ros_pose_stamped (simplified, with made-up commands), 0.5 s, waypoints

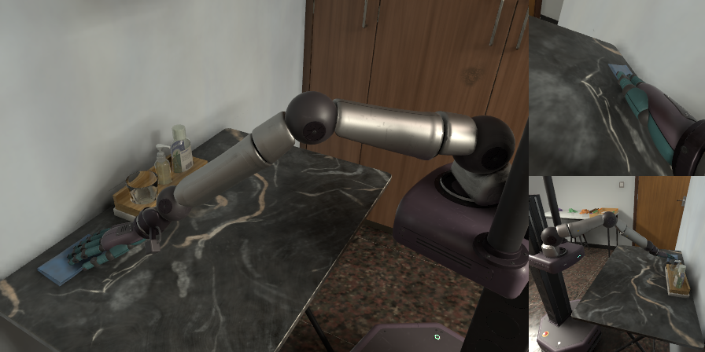R 608 556 724, 16 13 -98, 67 71 21, 29, tips 56 104 74, 27 143 97, 4 152 104, -17 145 97, -40 123 85. Base. Camera -175 869 1483, 58 -60 -54, -72 -69 0
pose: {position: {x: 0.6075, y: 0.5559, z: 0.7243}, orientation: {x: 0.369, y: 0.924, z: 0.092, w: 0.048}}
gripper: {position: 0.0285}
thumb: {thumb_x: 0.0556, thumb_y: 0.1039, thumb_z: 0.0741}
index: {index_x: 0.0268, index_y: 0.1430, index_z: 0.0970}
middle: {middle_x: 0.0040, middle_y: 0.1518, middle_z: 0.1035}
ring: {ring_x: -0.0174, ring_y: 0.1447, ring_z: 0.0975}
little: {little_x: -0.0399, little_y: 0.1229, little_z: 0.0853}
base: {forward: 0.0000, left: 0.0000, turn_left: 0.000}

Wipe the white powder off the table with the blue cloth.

pose: {position: {x: 0.6246, y: 0.5709, z: 0.7186}, orientation: {x: 0.369, y: 0.925, z: 0.078, w: 0.040}}
gripper: {position: 0.0137}
thumb: {thumb_x: 0.0556, thumb_y: 0.1038, thumb_z: 0.0742}
index: {index_x: 0.0271, index_y: 0.1431, index_z: 0.0968}
middle: {middle_x: 0.0038, middle_y: 0.1438, middle_z: 0.1118}
ring: {ring_x: -0.0181, ring_y: 0.1445, ring_z: 0.0978}
little: {little_x: -0.0399, little_y: 0.1228, little_z: 0.0854}
base: {forward: -0.0002, left: -0.0001, turn_left: 0.000}
